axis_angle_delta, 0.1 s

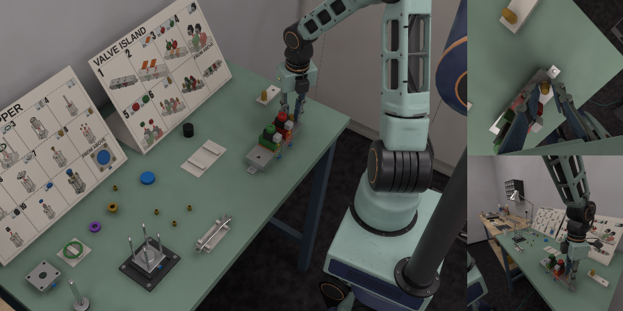R 363 -275 59, 0 0 -100, -68 -73 0, 26. Base. Camera 8 765 1115, 31 -59 -75, -89 -46 0

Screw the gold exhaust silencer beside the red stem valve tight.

position: 0.0 0.0 0.0; rotation: -0.01 0.01 1.00 28.0
base: 0.0 0.0 0.0
